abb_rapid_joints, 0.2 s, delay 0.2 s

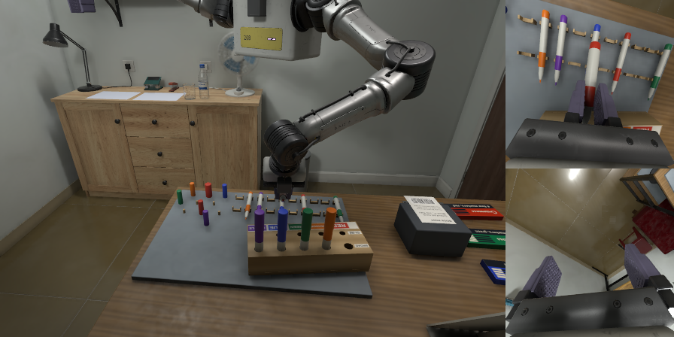R joints 119 46 -106 85 109 -97 37, 565 -312 1305, 0 0 -100, 0 100 0, 94. L joints 47 63 -71 88 92 -81 62, 422 406 890, -31 -25 -92, -66 75 2, 17. Torso joints 443. Camera 911 791 1279, -62 -63 -47, -71 70 0
T_ROB_R: MoveAbsJ [119.0,46.0,-106.4,84.8,109.2,-96.8,37.0], vmax, fine, tool0;
T_ROB_R: g_MoveTo 94.0;
T_ROB_L: MoveAbsJ [46.6,62.6,-70.9,88.4,92.0,-80.8,62.2], vmax, fine, tool0;
T_ROB_L: g_MoveTo 16.8;
Set_torso [442.6];

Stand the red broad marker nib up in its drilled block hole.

T_ROB_L: MoveAbsJ [47.1,70.7,-70.7,99.8,76.4,-74.1,71.9], vmax, fine, tool0;
T_ROB_L: g_MoveTo 13.8;
